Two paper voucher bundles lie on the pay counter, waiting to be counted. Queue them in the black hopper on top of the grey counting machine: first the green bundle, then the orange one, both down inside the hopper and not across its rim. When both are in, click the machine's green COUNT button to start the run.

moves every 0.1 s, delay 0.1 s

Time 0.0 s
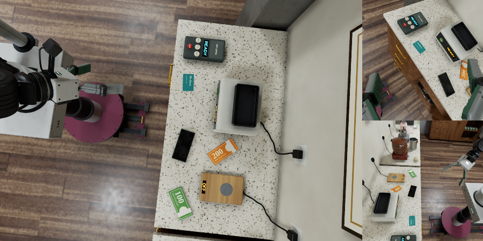C585 R451644294560572534576461449126e298574322

hold
B505500500
B518500500
B534500500
B543500500
B541500500
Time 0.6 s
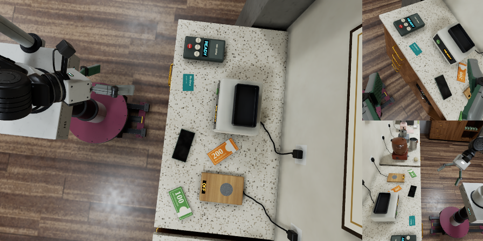C585 R464644292560572534576461449126e311574321

B529500500
B512500500
hold
hold
hold
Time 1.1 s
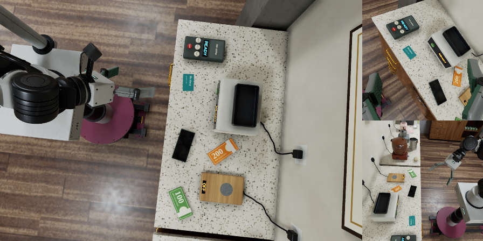C585 R471644292560572534576461449126e318574320

hold
hold
hold
R500505500e500505500
R500513500e500513500
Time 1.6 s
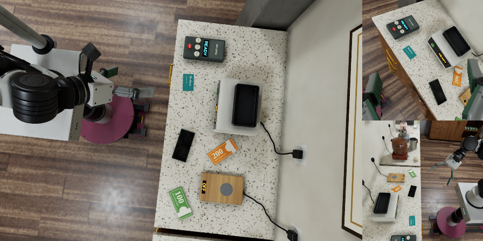C585 R471644292560572534576461449126e318574320

R500523500e501521500
R500530500e501526499
R500533500e501527499
R500532500e501527500
R500529500e501527500
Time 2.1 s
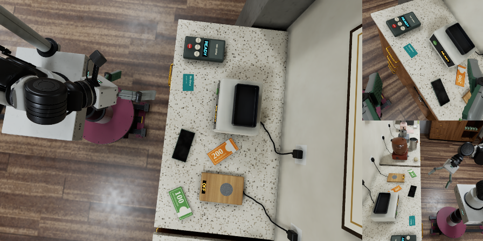C585 R471655292560572534576461449126e319583320

R500524500e499528500
R500515500e498523501
hold
hold
hold
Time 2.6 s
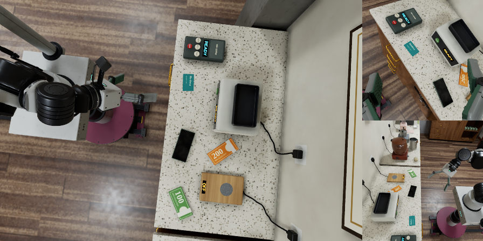C585 R471661292560572534576461449126e318591320

hold
R502501494501503497462
R504501487502507495500
R507501480503511491500
R509502474504514489500
R511503469504516487500
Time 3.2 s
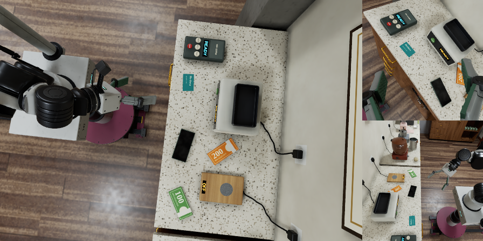C585 R472662288567568531570457442101e319592323

R513504464505518485500
R513505461505519484500
R513506460505520484500
R513507459505520483500
R513508458506520483500
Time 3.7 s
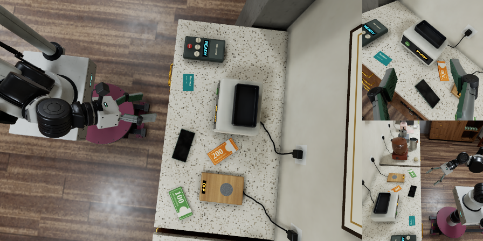C585 R477663273585550516543450425088e324590326

R514509457506520483500
R514510456506519484500
R514511456506519484500
R514513455507519484500
R514514454508519484500
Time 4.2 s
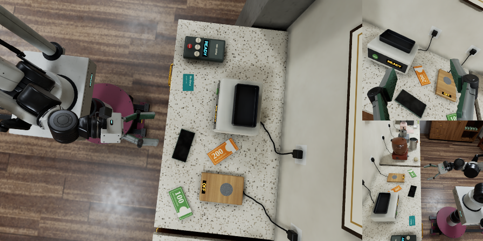C585 R483667256596528496510451413088e340583318

R514516454509519484500
R514518454509519485500
R513520453510520486500
R513522453511520487500
R513524453512519487500
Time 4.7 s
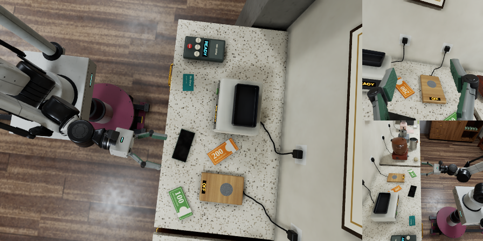C585 R489674237596509472477464410088e369579297

R513526454513519488500
R513528454513519488500
R512529455514519489500
R512531455515519490500
R512534456516519492500
